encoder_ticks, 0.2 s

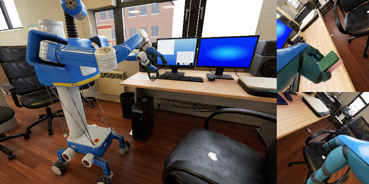R joints 81 16 -52 84 41 -99 70, 598 109 956, 0 0 -100, 100 0 0, 96, tips 15 -12 123, 21 106 124, 4 106 125. L joints 11 72 -15 119 47 -69 47, 522 366 804, 1 0 -100, -99 -15 -1, 31, tips 15 -25 123, 21 -71 125, 5 -71 125. Torso joints 493. Base. Camera 745 -744 1125, -29 88 -38, 95 30 -4
2967,2231,1455,3008,2520,922,2841,96,15,-12,123,21,106,124,4,106,125,2177,2867,1883,3398,2579,1263,2586,31,15,-25,123,21,-71,125,5,-71,125,493,0,0,2048

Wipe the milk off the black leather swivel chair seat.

2965,2232,1455,3005,2521,925,2838,96,15,-12,123,21,106,124,4,106,125,2183,2864,1878,3395,2578,1259,2585,17,16,-41,119,21,-60,122,5,-65,123,493,37,4,2002
